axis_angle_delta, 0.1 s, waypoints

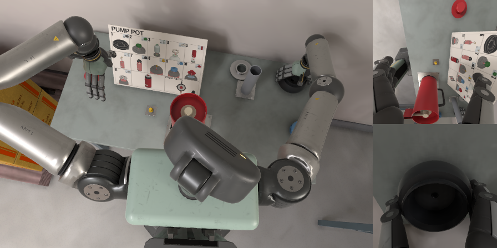R 632 -482 19, 0 2 -100, 17 99 2, 126, tips 0 -78 143, 23 76 145, 0 77 145, -23 76 145. L 447 325 335, 1 0 -100, 98 -22 1, 126, tips 0 87 137, 23 -86 139, 0 -86 139, -23 -86 139. Base. Camera 0 15 1225, 30 1 -95, 5 -100 0

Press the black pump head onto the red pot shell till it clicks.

right position: -0.1 0.1 0.0; gripper: 12.5; thumb: 0.0 0.2 0.0; index: 0.0 -0.8 0.1; middle: 0.0 -0.5 0.1; ring: 0.0 -0.8 0.1
left position: 0.0 0.0 0.0; rotation: -0.46 -0.04 -0.89 0.8; thumb: 0.0 0.1 0.0; index: 0.0 0.0 -0.1; middle: 0.0 0.0 0.0; ring: 0.0 -0.1 0.0
base: -0.1 0.1 0.0
